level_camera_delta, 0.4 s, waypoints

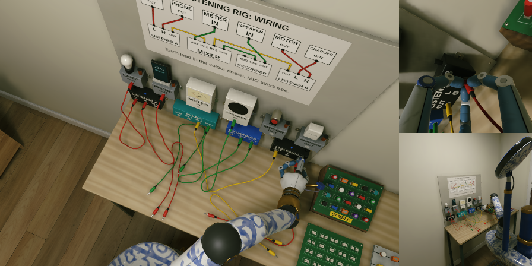R 377 1169 363, 34 39 85, -15 92 -36, 9, tips 0 -11 132, 11 6 133, -11 6 133. Base. Camera 1282, 1 93 38, 100 -1 0

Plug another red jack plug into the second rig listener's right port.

R500500502500500500491t500496500i490500490m510499490 B500500500
